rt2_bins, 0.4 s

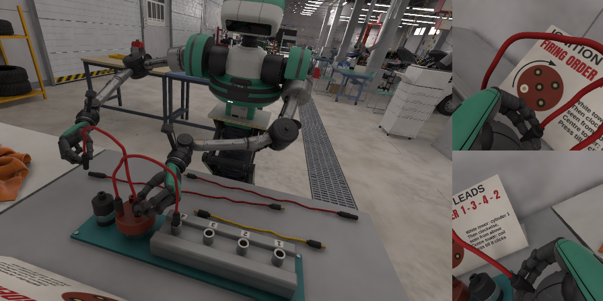R 551 -360 136, 36 78 -51, 91 -42 -1, 12, tips 15 34 124, 24 61 125, 7 61 125, -10 43 56, -22 42 51. L 653 -95 128, 74 -51 -43, -57 -82 -1, 11, tips 17 -34 123, 27 -61 125, 5 -61 124, -10 -43 56, -22 -42 51. Base. Camera 989 176 523, -86 -19 -48, -28 95 11

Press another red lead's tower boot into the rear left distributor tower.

0 128 128 128 128 128 128 255 128 128 128 128 128 128 128 128 128 128 128 128 128 128 128 128 128 123 127 128 117 255 128 128 128 128 128 128 128 128 128 128 128 128 128 128 128 128 128 128
